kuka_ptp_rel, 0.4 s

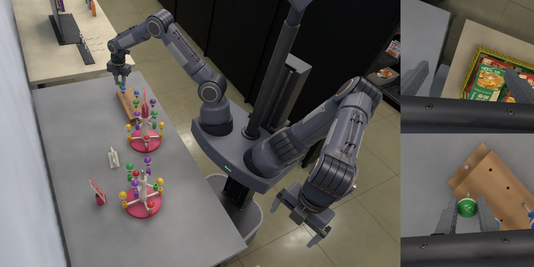R joints 58 35 -17 76 4 51 -106, 231 -685 92, -1 0 -100, -55 84 0, 27. L joints -8 3 -23 82 -18 89 -16, 380 401 394, 0 0 -100, 0 100 0, 110. Torso joints 554. Base. Camera 857 428 1068, -54 -44 -72, -73 67 13

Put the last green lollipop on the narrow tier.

R: PTP_REL {A1 -2.82, A2 -8.34, A3 -0.94, A4 0.23, A5 -2.59, A6 8.08, A7 1.87}
R: GRIP(22.7)
